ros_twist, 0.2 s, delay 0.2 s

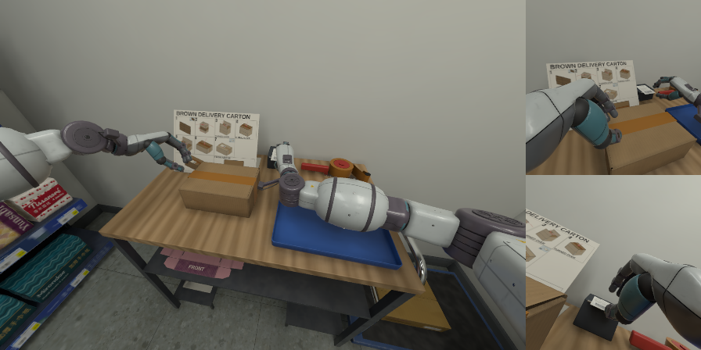R 880 -115 119, 81 -1 -58, 58 -13 81, 28, tips 21 34 153, 30 82 154, 6 82 154. L 758 251 190, 0 -59 -81, -95 25 -18, 27, tips 21 -34 153, 30 -82 155, 6 -82 154. Base. Camera 224 -5 537, 79 -4 -61, -6 -100 0

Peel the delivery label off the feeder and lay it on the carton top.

right_twist: {linear: {x: 0.068, y: -0.006, z: -0.059}, angular: {x: 0.00, y: 0.00, z: 0.00}}
right_gripper: {position: 0.028}
right_thumb: {thumb_x: 0.000, thumb_y: 0.000, thumb_z: 0.000}
right_index: {index_x: 0.000, index_y: 0.000, index_z: 0.000}
right_middle: {middle_x: 0.000, middle_y: 0.000, middle_z: 0.000}
left_twist: {linear: {x: 0.000, y: 0.000, z: 0.000}, angular: {x: 0.00, y: 0.00, z: 0.00}}
left_gripper: {position: 0.027}
left_thumb: {thumb_x: 0.000, thumb_y: 0.000, thumb_z: 0.000}
left_index: {index_x: 0.000, index_y: 0.000, index_z: 0.000}
left_middle: {middle_x: 0.000, middle_y: 0.000, middle_z: 0.000}
cmd_vel: {linear: {x: 0.000, y: 0.000}, angular: {z: 0.00}}
